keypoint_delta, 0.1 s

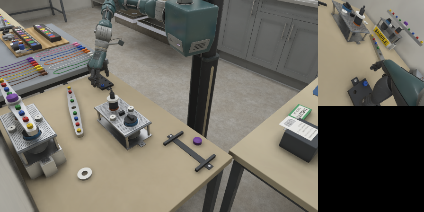R -292 604 1025, 1 100 0, -34 1 -94, 91, tips 15 -5 125, 23 99 126, 7 103 125, -10 40 66, -22 39 59. Base. Camera 1458, -1 60 80, 100 1 0

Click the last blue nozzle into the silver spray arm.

R499503500494501481508501519t500512500i501489500m500488500r500500500l501500500
